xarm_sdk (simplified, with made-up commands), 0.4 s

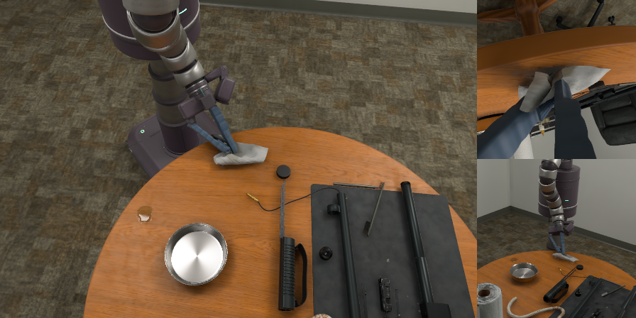R 472 -57 21, 78 -1 -63, 11 99 12, 2. Camera 908 -385 873, -40 33 -86, 62 79 1
arm.set_servo_cartesian([472.4, -57.3, 21.3, 169.3, 50.4, 165.5])
arm.set_gripper_position(14)

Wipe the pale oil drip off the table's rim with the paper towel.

arm.set_servo_cartesian([438.4, -69.5, 20.0, 169.0, 49.5, 163.1])
arm.set_gripper_position(1)
